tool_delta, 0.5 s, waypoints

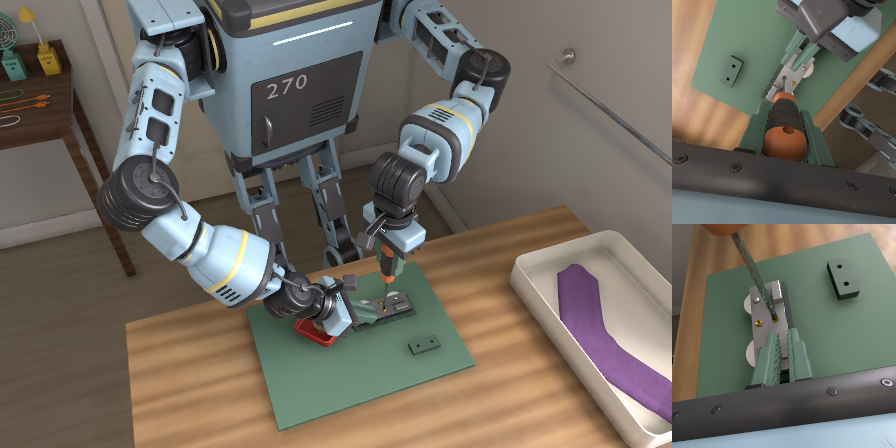R 57 896 617, 72 65 25, 33 0 -94, 10. L 92 754 635, 0 100 1, -61 -1 79, 31. Base. Camera 942, -1 72 70, 100 1 0

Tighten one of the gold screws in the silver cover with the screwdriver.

R500500500500500500490 L502497503500500631469 B500500500
